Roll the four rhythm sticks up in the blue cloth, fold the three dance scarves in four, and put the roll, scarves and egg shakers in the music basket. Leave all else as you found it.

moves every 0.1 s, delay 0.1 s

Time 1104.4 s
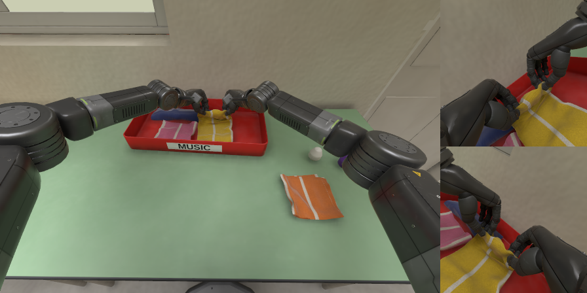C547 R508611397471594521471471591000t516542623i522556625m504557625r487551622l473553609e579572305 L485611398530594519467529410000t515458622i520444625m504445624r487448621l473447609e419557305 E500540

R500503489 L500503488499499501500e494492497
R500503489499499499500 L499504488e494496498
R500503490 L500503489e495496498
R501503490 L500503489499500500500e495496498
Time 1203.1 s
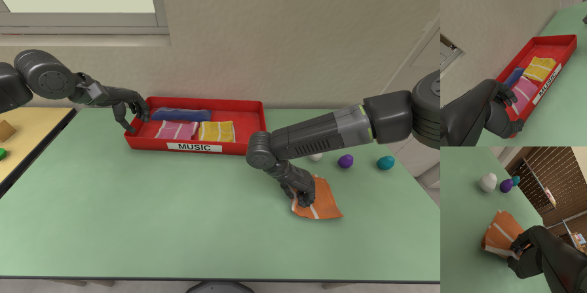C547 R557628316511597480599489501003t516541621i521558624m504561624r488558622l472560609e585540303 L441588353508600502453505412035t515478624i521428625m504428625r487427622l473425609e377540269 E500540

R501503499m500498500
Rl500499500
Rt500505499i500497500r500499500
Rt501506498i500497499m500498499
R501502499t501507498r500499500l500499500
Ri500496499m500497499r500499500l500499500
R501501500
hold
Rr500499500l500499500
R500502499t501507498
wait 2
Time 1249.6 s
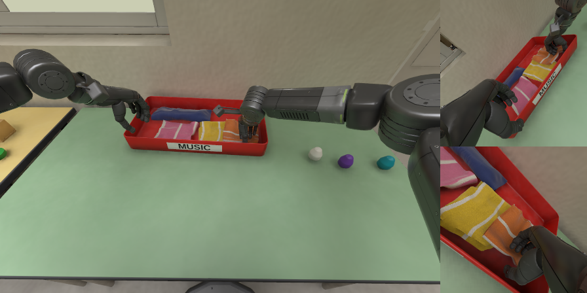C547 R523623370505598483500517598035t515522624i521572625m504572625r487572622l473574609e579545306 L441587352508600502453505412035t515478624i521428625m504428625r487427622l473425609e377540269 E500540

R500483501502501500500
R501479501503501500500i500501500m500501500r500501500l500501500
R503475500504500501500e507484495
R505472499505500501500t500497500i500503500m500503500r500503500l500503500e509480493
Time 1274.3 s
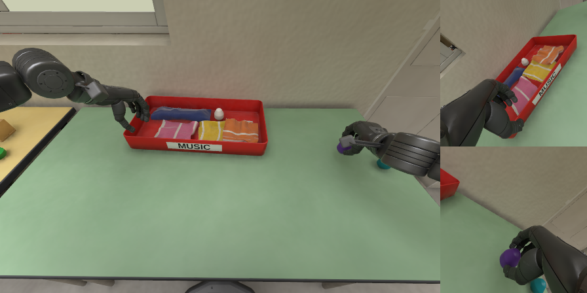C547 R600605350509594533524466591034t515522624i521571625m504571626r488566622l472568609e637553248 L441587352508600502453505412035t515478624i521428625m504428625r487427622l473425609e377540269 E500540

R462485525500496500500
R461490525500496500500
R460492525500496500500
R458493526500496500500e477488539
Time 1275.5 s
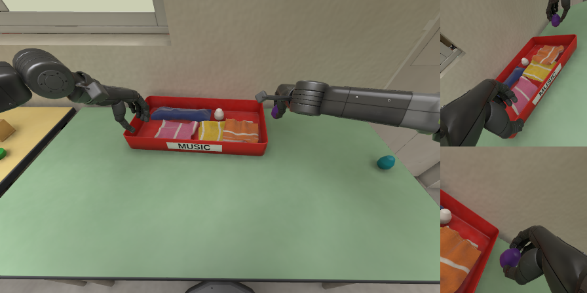C547 R549596383503594534508466594034t515522624i521571625m504571626r488566622l472568609e607543291 L441587352508600502453505412035t515478624i521428625m504428625r487427622l473425609e377540269 E500540

R453505530500497500500
R454506530501496500500e454507524
R458507529501496500500e455508520
R462508526501497500500e457510516
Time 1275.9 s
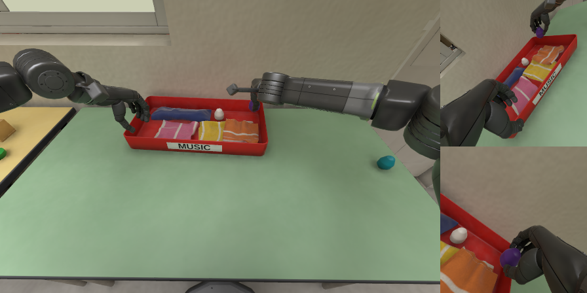C547 R528598397501594534503466594033t516523624i521571625m504571626r488566622l472568609e585546304 L441587352508600502453505412035t515478624i521428625m504428625r487427622l473425609e377540269 E500540

R467510524501497500500e459511513
R474513520501497500500
R481516517
R486521514501498500500
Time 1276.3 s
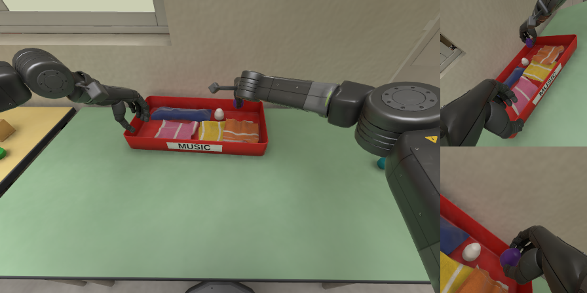C547 R517602405500594534500466594033t516523624i521571625m504571626r488566622l472568609e573549308 L441587352508600502453505412035t515478624i521428625m504428625r487427622l473425609e377540269 E500540

R489524511
R494525507
R498522504t500511498i500494499m500495499
R500519502t500508498i500495499
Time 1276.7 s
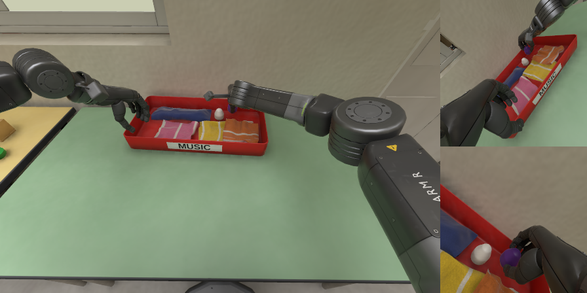C547 R513612409500594534498466594033t516523624i521571625m504571626r488566622l472568609e564557309 L441587352508600502453505412035t515478624i521428625m504428625r487427622l473425609e377540269 E500540

R500516501
R500512500
R501509499
R501505499
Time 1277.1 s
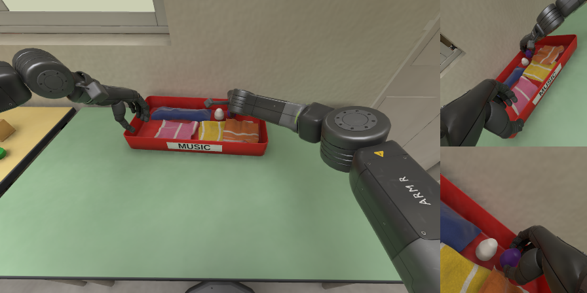C547 R513618409500594534499466594034t516522624i521571625m503571626r488566622l472568609e562562309 L441587352508600502453505412035t515478624i521428625m504428625r487427622l473425609e377540269 E500540

hold
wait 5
Rt499509498i500496499
hold
hold
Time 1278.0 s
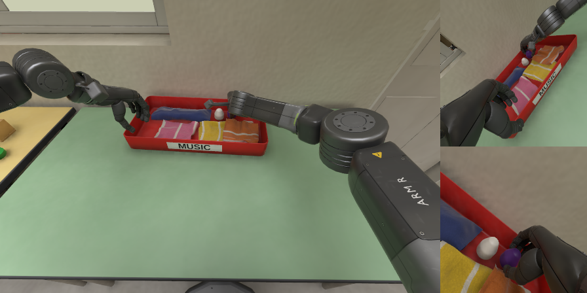C547 R513619409500594535499465594034t515522624i521571625m503571626r488566622l472568609e561562309 L441587352508600502453505412035t515478624i521428625m504428625r487427622l473425609e377540269 E500540

R501501499
R502503498
R502505498499499501500
R501506499
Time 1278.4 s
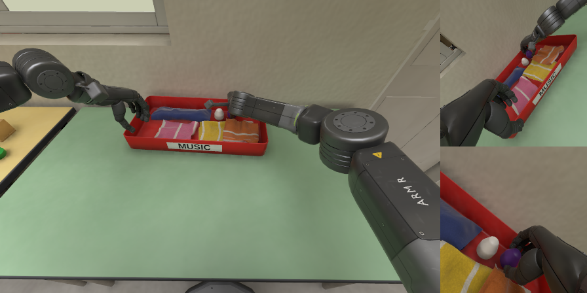C547 R513619409500594534498466594034t515522624i521571625m503571626r488566622l472568609e562563309 L441587352508600502453505412035t515478624i521428625m504428625r487427622l473425609e377540269 E500540

R501506500t501511499m501496499l500499500
R500506499
R501504499
R501500499t501512497i499494499m500494498r500499500l500499500
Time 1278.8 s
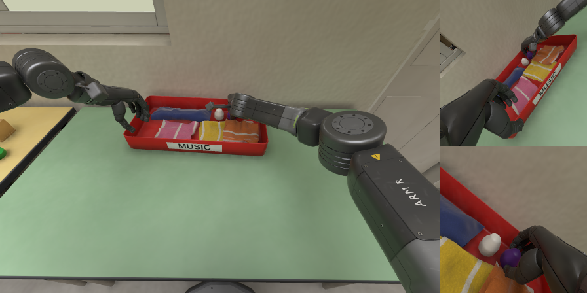C547 R513621409499594534498466594034t515523625i521571625m504572626r488566622l472568609e561564309 L441587352508600502453505412035t515478624i521428625m504428625r487427622l473425609e377540269 E500540

hold
hold
Ri500493499
hold
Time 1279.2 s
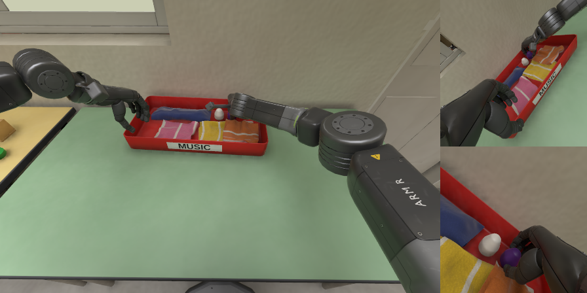C547 R513621409499594534498466594034t515523624i521571625m504572625r488565622l472567609e562564309 L441587352508600502453505412035t515478624i521428625m504428625r487427622l473425609e377540269 E500540

hold
Rt500511498i500494499m501495499
Rt500507499i500497499m501497499r500503500l500503500
Rt500501500i500501500m500501500r500507500l500507500
Rt500498500i500502500m500502500r500509500l500509500
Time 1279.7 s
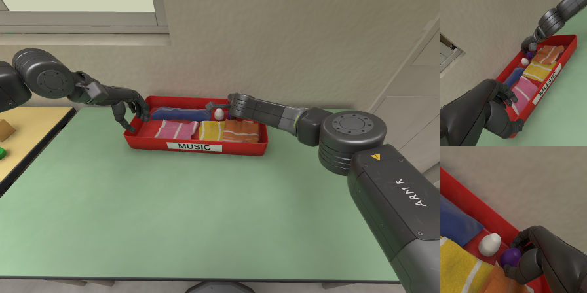C547 R513621409499594534498466594034t515522624i521572625m504572626r488566622l472568609e562564309 L441587352508600502453505412035t515478624i521428625m504428625r487427622l473425609e377540269 E500540

Rt500497500
Ri499501500
Rt500495500i499504500m500503499r500504500l500504500
R500499498t500495500m500504500r500504500l500504500
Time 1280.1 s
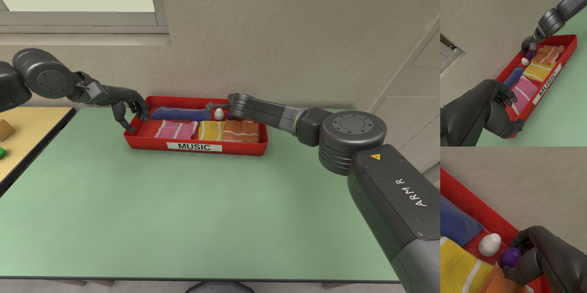C547 R513621409499594534498466594040t515519624i521574625m504574625r488575622l472577609e562564309 L441587352508600502453505412035t515478624i521428625m504428625r487427622l473425609e377540269 E500540

R500498497t500496500
R501497498m500502500
R501497499
hold
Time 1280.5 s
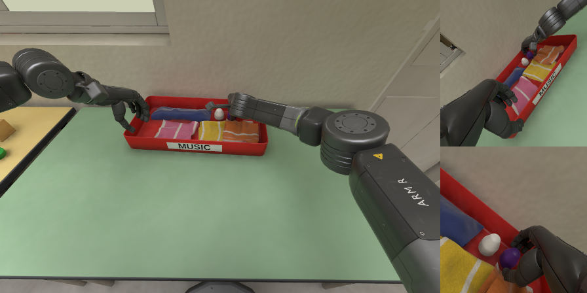C547 R513620409499594534498466594046t515516624i521577625m504578625r488578622l472580609e562563309 L441587352508600502453505412035t515478624i521428625m504428625r487427622l473425609e377540269 E500540

hold
hold
R500497499
R500494499i500501500r500501500l500501500
R501489498
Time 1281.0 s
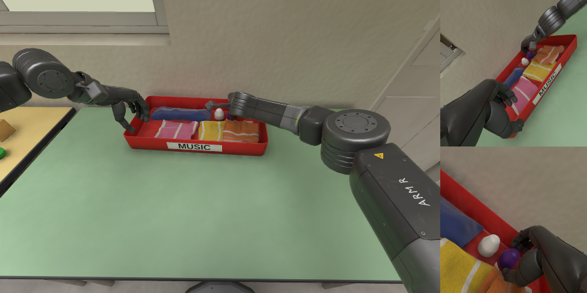C547 R513619409499594534498466594047t515516624i521577625m504578625r488578622l472580609e562563309 L441587352508600502453505412035t515478624i521428625m504428625r487427622l473425609e377540269 E500540

R501486498t500498500i500502500m500502500r500502500l500502500
R501480497
R502475496t500497500i500503500m500503500r500502500l500503500
R506471494500501500500r500502500
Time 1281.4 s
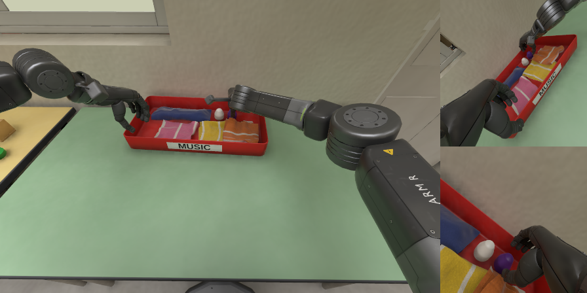C547 R513613408499594534498466594050t515514624i521579625m504580625r488580622l472582609e564560309 L441587352508600502453505412035t515478624i521428625m504428625r487427622l473425609e377540269 E500540

R512471491500502500500t500498500i500503500m500502500r500503500l501503500e518479498
R527474485501503500500t500498500e533478494
R541477479501504499500t500498500i500502500m500502500r500502500e545479489
R549484476500505500500l500501500e549485486
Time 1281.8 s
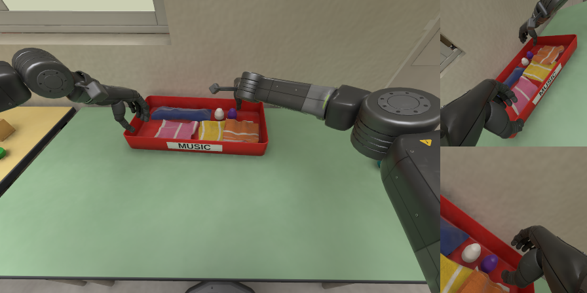C547 R521601404500594535501465594055t515512624i521582625m504582625r488582622l473585609e573552308 L441587352508600502453505412035t515478624i521428625m504428625r487427622l473425609e377540269 E500540

R548492476499505500500r500501500e545490484
R546498476499505500500t500499500m500501500e543495482
R547498476500505500500t500499500i500501500m500501500r500501500l500501500e541495480
R547499475500506500500e539495478
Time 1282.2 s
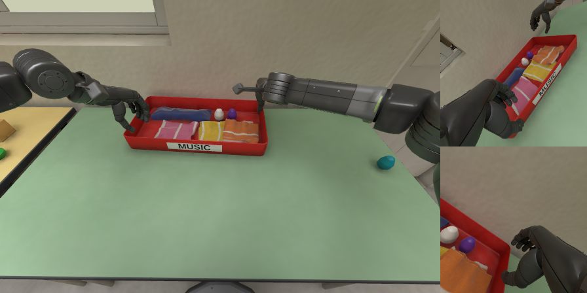C547 R539598395503594535508465593057t515511624i521583625m504583625r487583622l473586609e591547302 L441587352508600502453505412035t515478624i521428625m504428625r487427622l473425609e377540269 E500540

R548498475500506500500t500499500i500502500m500501500r500502500l500501500
R548499475499505500500t500499500i500501500r500501500
R548500475499505500500t500498500i500501500m500501500r500501500l500501500
R548499475499505500500m500501500e533500471
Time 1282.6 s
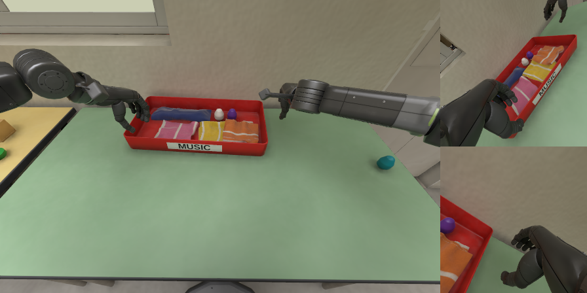C547 R559597385505594534515465593059t515510624i521584625m504584625r487585622l472587609e607547292 L441587352508600502453505412035t515478624i521428625m504428625r487427622l473425609e377540269 E500540

R547499475500505500500i500501500m500502500r500501500e531499469
R547500475500505500500m500501500e529501468
R547500475500505500500t500499500i500502500m500501500r500502500l500501500e528502465
R548501475499505500500i500501500m500501500e527504463
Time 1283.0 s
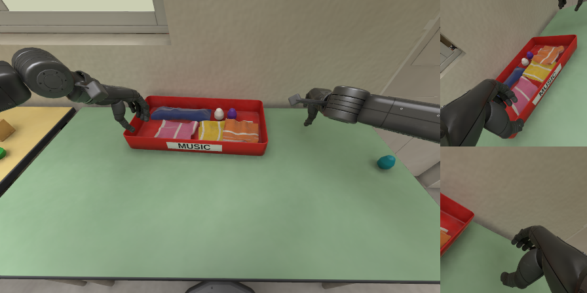C547 R578597375508594534521465591062t515508624i521585625m504585625r487586622l472588609e620546280 L441587352508600502453505412035t515478624i521428625m504428625r487427622l473425609e377540269 E500540

R549501474499505500500t500498500i500501500l500501500e524505463
R551504474499505500500t500499500i500501500m500501500e523507460
R552503473500505499500t500498500m500501500r500501500e521507458
R552504473500505500500t500499500i500501500e518508458
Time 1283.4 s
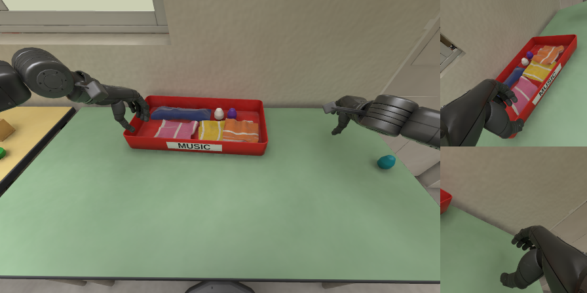C547 R601598364510594533528466590064t515507624i521587625m504586625r487587622l472589609e632550260 L441587352508600502453506412035t515478624i521428625m504428625r487427622l473425609e377540269 E500540

R551506473500505500500i500501500m500502500r500502500l500501500e515509459
R548506474500505500500t500499500i500501500r500501500
R546506475500505500500i500502500r500501500l500502500
R540507476500504500500t500499500i500501500
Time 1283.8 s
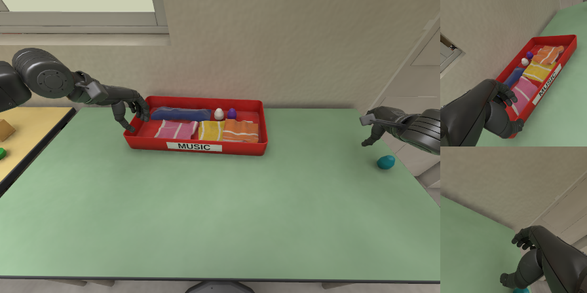C547 R618599355512594532534465588066t515506624i521587625m504588625r487588622l472590609e637552248 L441587352508600502453505412035t515478624i521428625m504428625r487427622l473425609e377540269 E500540

R536508478500504500500
R530510480500504499500
R525512482500504499500
R520514484500503500500
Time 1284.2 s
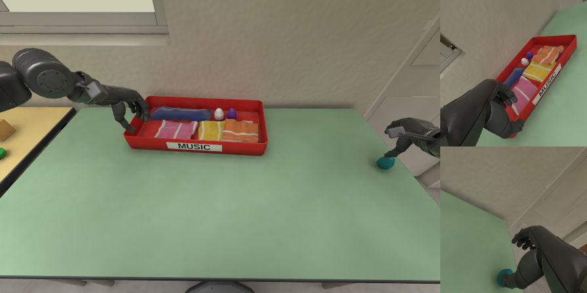C547 R633603346515594532538465586067t515506624i521588625m504588625r487589622l472590609e639556236 L441587352508600502453505412035t515478624i521428625m504428625r487427622l473425609e377540269 E500540

R516515487500502500500
R511514490
R507511493500501500500
R503506496
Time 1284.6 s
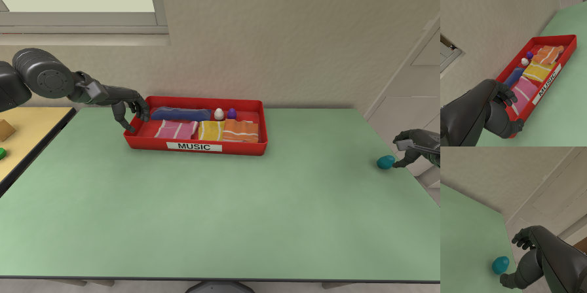C547 R638608342515594531540465585067t515506624i521588625m504588625r487589622l472590609e639557230 L441587352508600502453505412035t515478624i521428625m504428625r487427622l473425609e377540269 E500540

hold
hold
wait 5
R500506502
R501511504l500501500
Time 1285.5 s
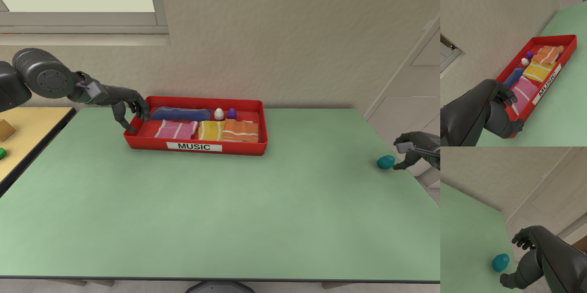C547 R639609341515594531541465584067t515506624i521588625m504588625r487589622l472590609e639558229 L441587352508600502453505412035t515478624i521428625m504428625r487427622l473425609e377540269 E500540

R502516505
R503518505t500501500r500499500l500499500
R502518503t500506500i500498500m500499500
R501516502t500503500m500498500r500498500l500498500
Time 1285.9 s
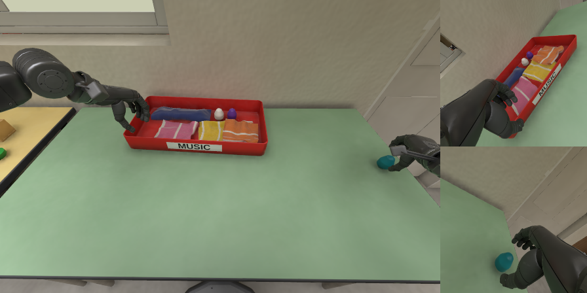C547 R640615343515594531541465584067t515506624i521588625m504588625r487589622l472590609e639557232 L441587352508600502453505412035t515478624i521428625m504428625r487427622l473425609e377540269 E500540

R500514501t500503500m500499500r500498500
R500513500499501501500t500507500i500495500m500497500r500497500l500498500
R500510500t500501500i500499500m500499500r500498500l500499500
R500506500500500500500t500505500i500497500m500498500
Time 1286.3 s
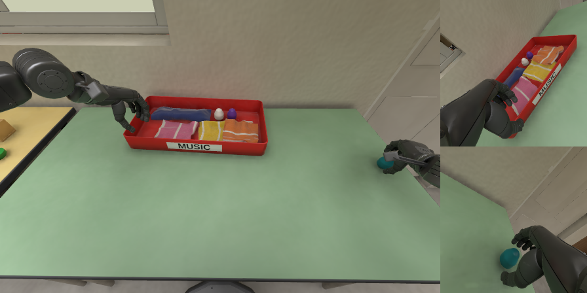C547 R640621343515594531541466584061t515510624i521586625m504587625r487586622l472588609e639557235 L441587352508600502453505412035t515478624i521428625m504428625r487427622l473425609e377540269 E500540

R500503500t500496500i500501500
hold
hold
Rt500503500i500497500m500497500r500497500l500497500
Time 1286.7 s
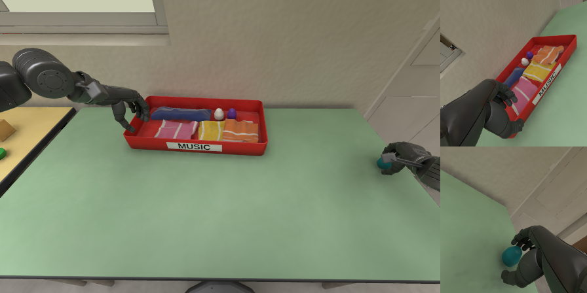C547 R640622344515594531541466584060t515510624i521585625m504585625r487585622l472587609e639557236 L441587352508600502453505412035t515478624i521428625m504428625r487427622l473425609e377540269 E500540

Ri500495500m500495500r500495500l500495500
hold
Rt500503500i500498500m500499500
Rt500508499i500497500m500498500
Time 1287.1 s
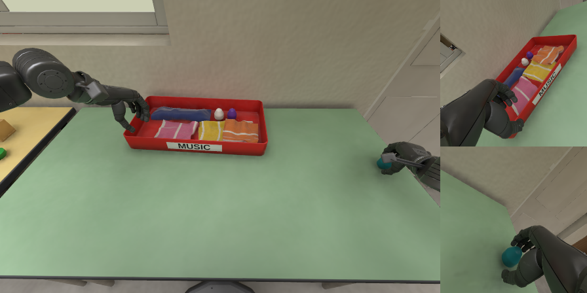C547 R640622344515594531541466584052t515513624i521580625m504581625r487581622l472582609e639557236 L441587352508600502453505412035t515478624i521428625m504428625r487427622l473425609e377540269 E500540

Rt500501500i500499500m500499500
Rt500505500i500496500m500497500r500494500l500495500
Rt500502500i500496500m500496500r500495500
Ri500496500m500495500r500495500
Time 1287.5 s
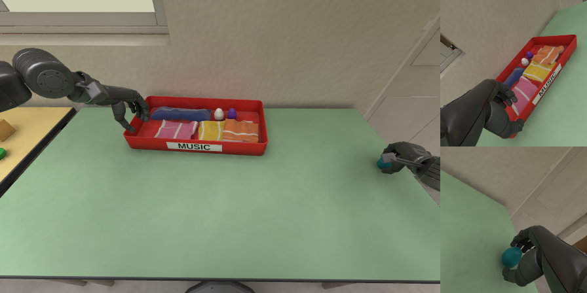C547 R640622344515594531541466584045t515518624i521578625m504579625r487578622l472579609e639557236 L441587352508600502453505412035t515478624i521428625m504428625r487427622l473425609e377540269 E500540

Rt500501500i500499500m500499500
Rt500506500i500497500m500499500
Rt501512498i500494499m500498499
Rt501511498r500496500l500495500
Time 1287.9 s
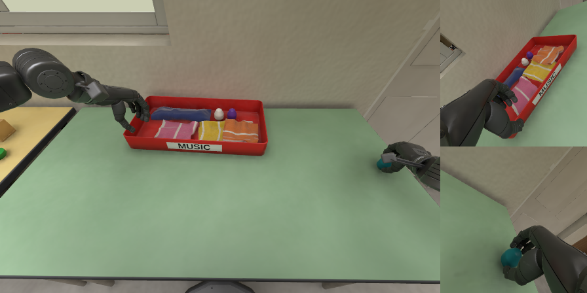C547 R640622344515594531541466584038t515522624i521574625m504576625r487575622l472577609e639557236 L441587352508600502453505412035t515478624i521428625m504428625r487427622l473425609e377540269 E500540

Rt500497500i501500500m500496500r500495500
Rt500501500i500498500m500499500l500495500
Rt500507499i500495499m500498500
Rt500512498i499494499
Rt500509498i500496499
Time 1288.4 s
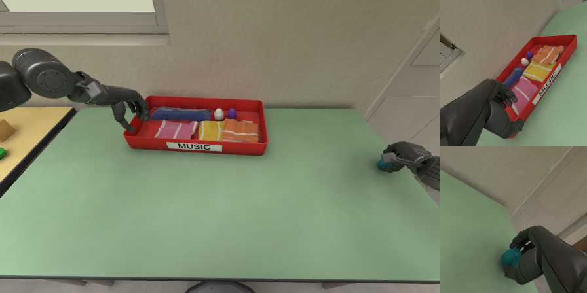C547 R640622344515594531541466584035t515524624i521572625m504575625r487570622l472572609e639557236 L441587352508600502453505412035t515478624i521428625m504428625r487427622l473425609e377540269 E500540

Ri500495499m500497499r500499500l500499500
Rt501508498i500494499
hold
hold
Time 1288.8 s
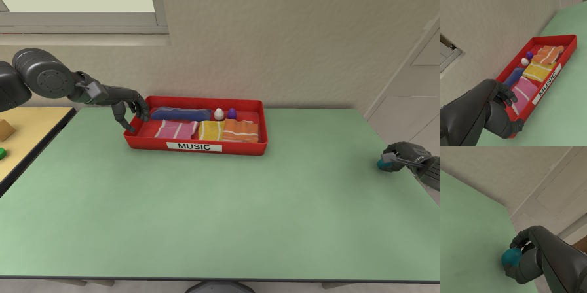C547 R640622344515594531541466584033t515525624i521572625m504575625r488569622l472571609e639557236 L441587352508600502453505412035t515478624i521428625m504428625r487427622l473425609e377540269 E500540

R500496500t501509498
R499491500
R498484501t500510498i499494499
R496480501m501496499
R490474505500499500500i500493499
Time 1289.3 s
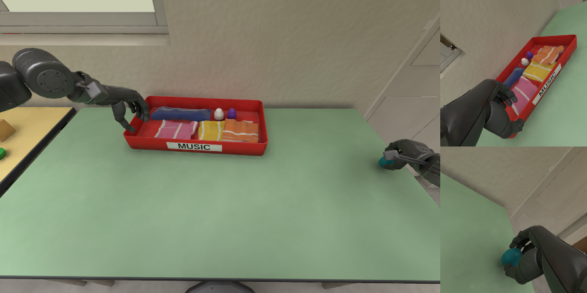C547 R640619344515594531541466584033t515525624i521572625m504575625r488569622l472571609e639557235 L441587352508600502453505412035t515478624i521428625m504428625r487427622l473425609e377540269 E500540

R483469510500497500500t501511498i500493499
R472467516500496500500
R463469520500496500500t501512498r500499500l500499500
R460476522500496500500i499492498m500495499e497490528
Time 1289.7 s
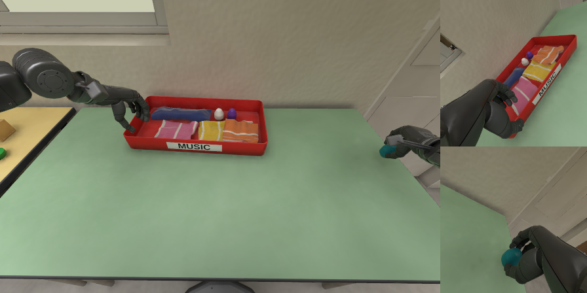C547 R634607348514594531539466586033t515525624i521572625m504575625r488569622l472571609e639556236 L441587352508600502453505412035t515478624i521428625m504428625r487427622l473425609e377540269 E500540

R460485522500496500500t502513497e495487530
R459490523500495500500r500499500l500499500
R458492523500495500500
R457493523500495500500
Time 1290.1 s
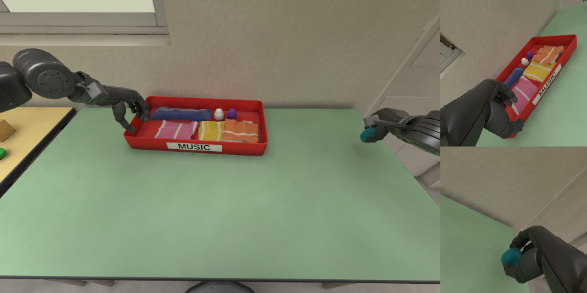C547 R615599358512594532533466588032t515525624i521571625m504574625r488567622l472569609e635551252 L441587352508600502453505412035t515478624i521428625m504428625r487427622l473425609e377540269 E500540

R456493523500495500500
R454494523500495500500
R454495523501495500500e481490537
R453496524501495500500
